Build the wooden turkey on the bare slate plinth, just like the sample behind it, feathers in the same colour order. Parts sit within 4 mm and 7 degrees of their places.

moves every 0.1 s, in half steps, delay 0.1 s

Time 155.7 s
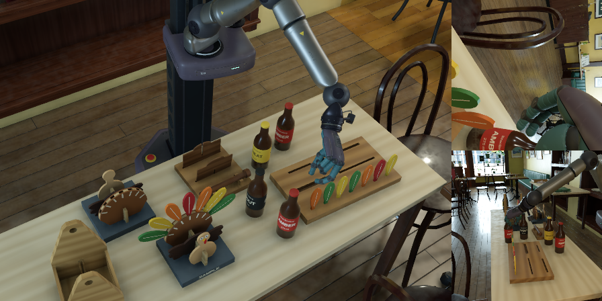C546 R584808523447579470549500413020t515529624i524564625m506565625r490540566l479539559e548720621

R514534498
R506516499
hold
hold
hold
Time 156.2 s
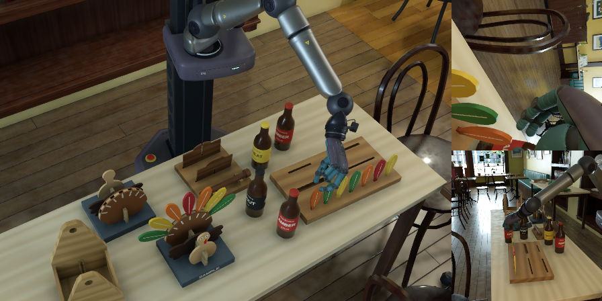C546 R586813523447579469549499413020t515529624i524564625m506565625r490540566l479539559e550724620

hold
hold
R496498502
R494498501
hold
R494498501
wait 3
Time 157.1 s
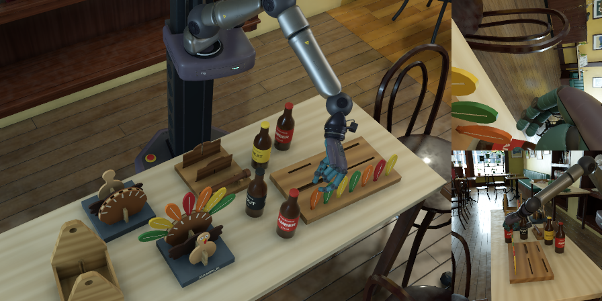C546 R585813523447579469549499413020t515529624i524564625m506565625r490540566l479539559e550723620

R499516502
R499534502t500505500i500495500m500495500
R499554502
R497560500t500505500i500495500m500495500
R496556502t500505500i500495500m500495500
R498544503t500504500i500495500m500495500
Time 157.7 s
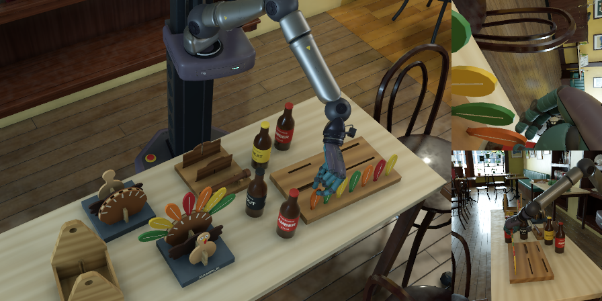C546 R585821523447579469549500413010t515535624i524559625m506559625r490540566l479539559e553728619

R498528503t500504500i500495500m500495500
Rt500501500i500494500m500494500
Rt500503499i500498499m500499499
Rt501509497i499497498m500498498r500500499l500500499
Rt502515494i498496497m499497497r500500497l500500497
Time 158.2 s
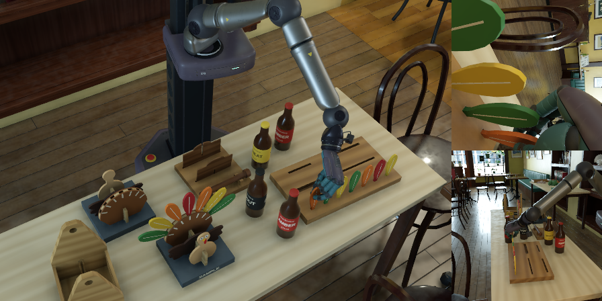C546 R585826523447579469549499413003t515536625i524554626m506554626r490540566l479539559e555730619

R497496500t502514495m499495497l501500497
R499484502i498493498r500500497
R499470502i499492497m500494497r500500497l501501498
R499460502l500500498
R497462500r500500497l500500498
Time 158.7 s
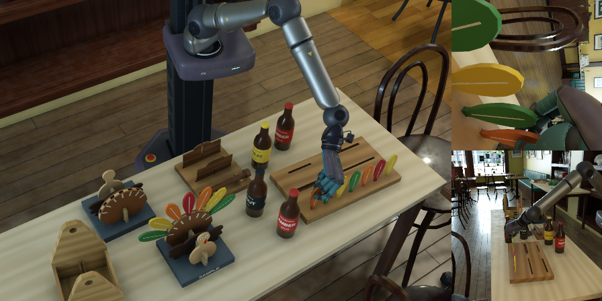C546 R586824523447579469550499413002t515538624i524555625m506555625r490540561l479540555e554728620

R497472500l500500498
Rr500501497l500501498
hold
hold
Rr500501499l500501499
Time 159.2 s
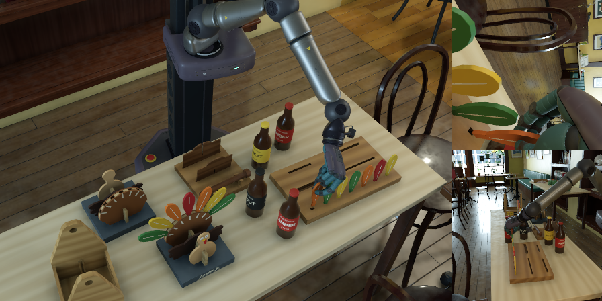C546 R585819523447579469549499413001t515538624i524554625m506555625r490541557l478541552e553727620

hold
R496494502
R492474507t502512496r499501499l500501499
R482448513503500500500
R460418524506500499500
R436400536510500497500
R412394543514500496500
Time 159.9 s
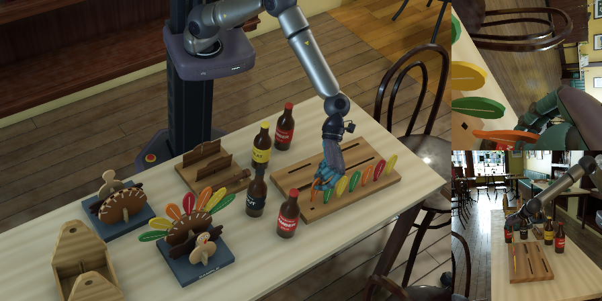C546 R582812525447579470550501413002t515538624i524554625m506555625r490542556l478542551e547718623

R396398545518500497500
R385406542521500496500
R376414537522500497500
R370422532521502499500
R364428527521502499500
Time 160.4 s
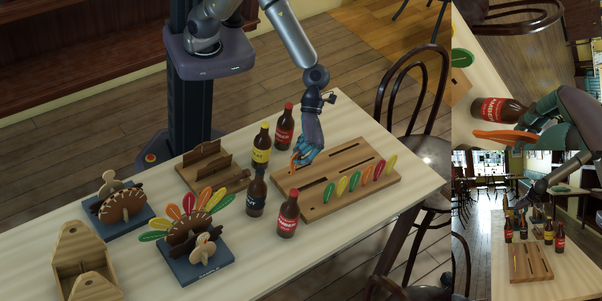C546 R562793533449584480550510414002t515538624i524554625m506555625r490542556l478542551e525701630

R360436522518502499500
R355442515516500500500
R352450510511500499500
R350456506507500498500
R346462501504502495500
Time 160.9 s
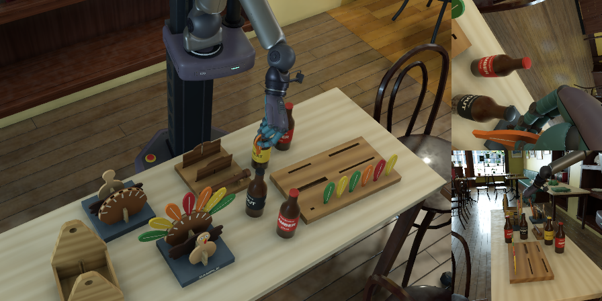C546 R534781537449586490549519415002t515538624i524554625m506555625r490542556l478542551e508693637

R346466495
R347472491502500497500
R347476483502500497500t503512496m499494498r500501499
R347482478504500495500
R346486472
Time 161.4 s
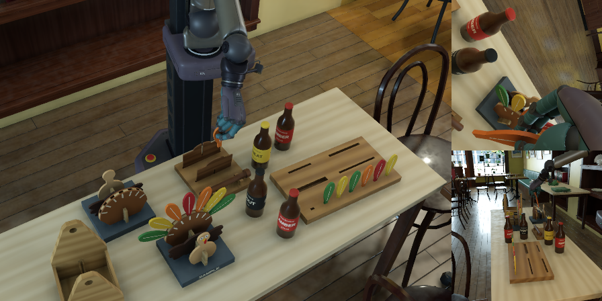C546 R505776535452587492549520415002t515538624i524554625m506555625r490543556l478542551e498691641

R347490468501500496500
R347494465499500494500
R349498459495500491500
R350502455493498487500
R351506450490498484500e408530455
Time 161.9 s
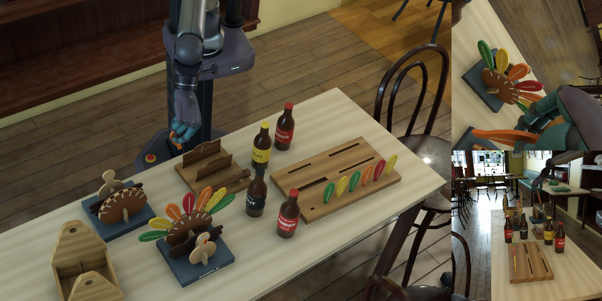C546 R475775528456589492550517415002t515538624i524554625m506555625r490543556l478542551e488693635

R353512444489498481500
R356518440487498477500
R360522435487498477500
R365530429487498477500
R375540426491496480500
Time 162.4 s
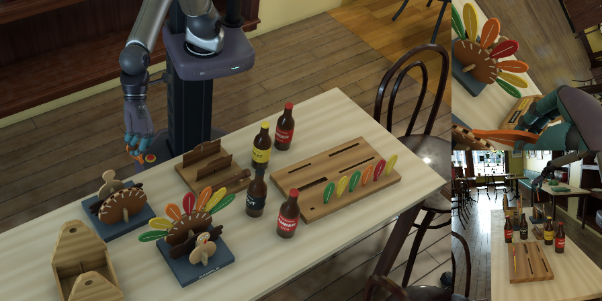C546 R450777517467593486553506415002t515538624i524554625m506555625r490543556l478542551e471700627

R395552429492498484500
R418560440493498489500
R453558460
R479552481
R497534495
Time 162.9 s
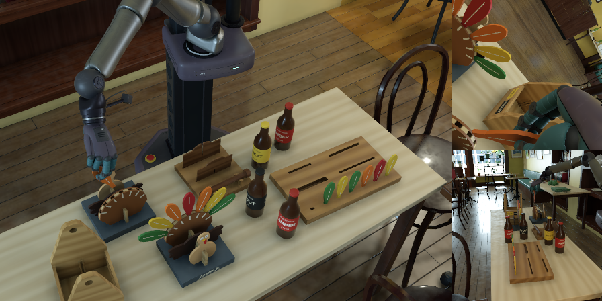C546 R431788503477596481554496416002t515538624i524554625m506555625r490543556l478542551e455717615

hold
hold
hold
hold
hold
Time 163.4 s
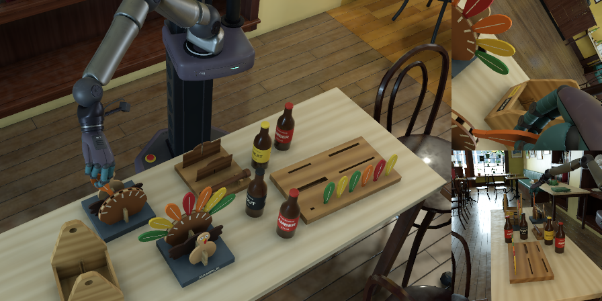C546 R430792502477595480554496416002t515538624i524554625m506555625r490543556l478542551e453719614

hold
hold
R505498504
Ri497492497m500494497
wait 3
R503498502500498500500
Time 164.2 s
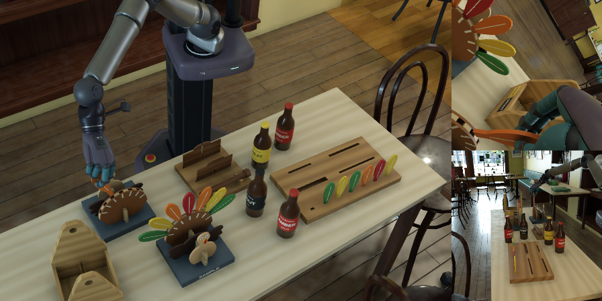C546 R431792502477595480554496416002t515538624i523555625m506554625r490543556l478542551e453719614

R502500501500494500500
R502502501500492500500
R500504500502492501500
R500504500
R501506498
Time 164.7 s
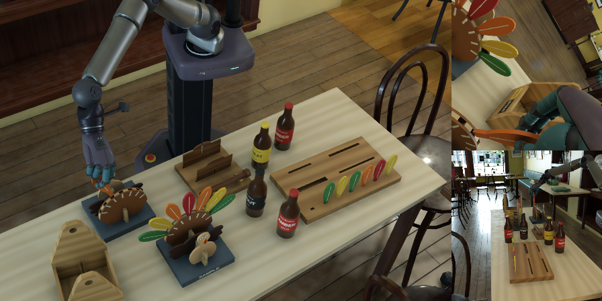C546 R431793502478595480558496418002t515538624i523555625m506554625r490543556l478542551e452721613

R501508498
R500508497
R500508497
R501508498
R505512504
